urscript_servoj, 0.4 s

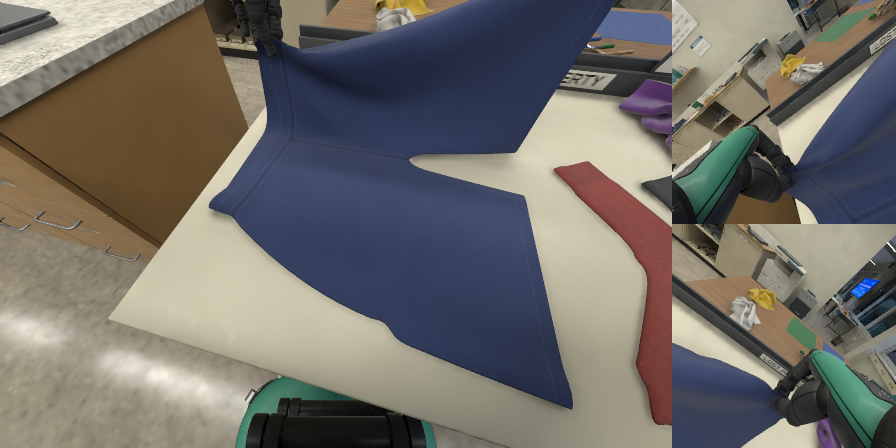R joints 125 57 -65 93 67 -94 42, 639 -313 1018, 11 -2 -99, 97 -22 11, 0, tips 17 34 125, 21 48 125, 8 49 125, -12 47 122, -28 49 109. L joints 114 37 -68 91 63 -78 39, 688 102 919, 11 -3 -99, -97 22 -12, 1, tips 16 -34 125, 21 -50 126, 6 -50 126, -13 -47 122, -28 -49 109. Torso joints 73. Base. Head 0 35. Camera 248 0 1069, 53 0 -85, 0 -100 0
servoj([2.1745, 1.0032, -1.1318, 1.6306, 1.1666, -1.6440, 0.7313]) # right
rq_move(255) # right
set_thumb([0.017, 0.034, 0.125]) # right
set_index([0.021, 0.048, 0.125]) # right
set_middle([0.008, 0.049, 0.125]) # right
set_ring([-0.012, 0.047, 0.122]) # right
set_little([-0.028, 0.049, 0.109]) # right
servoj([1.9825, 0.6474, -1.1949, 1.5916, 1.1078, -1.3615, 0.6808]) # left
rq_move(252) # left
set_thumb([0.016, -0.034, 0.125]) # left
set_index([0.021, -0.050, 0.126]) # left
set_middle([0.006, -0.050, 0.126]) # left
set_ring([-0.013, -0.047, 0.122]) # left
set_little([-0.028, -0.049, 0.109]) # left
set_torso([0.073])
set_base([0.000, 0.000, 0.0000])
set_head([-0.0001, 0.6191])

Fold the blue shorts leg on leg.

servoj([2.1906, 1.0876, -1.0766, 1.8347, 1.1855, -1.7137, 0.8240]) # right
set_thumb([0.020, 0.074, 0.105]) # right
set_index([0.018, 0.027, 0.114]) # right
set_middle([0.005, 0.039, 0.120]) # right
servoj([1.9622, 0.7456, -1.1651, 1.7608, 1.0807, -1.3562, 0.7455]) # left
rq_move(255) # left
set_thumb([0.020, -0.075, 0.104]) # left
set_index([0.018, -0.027, 0.114]) # left
set_middle([0.005, -0.038, 0.119]) # left
set_ring([-0.012, -0.048, 0.122]) # left
set_little([-0.027, -0.048, 0.109]) # left
set_base([0.000, 0.000, 0.0003])
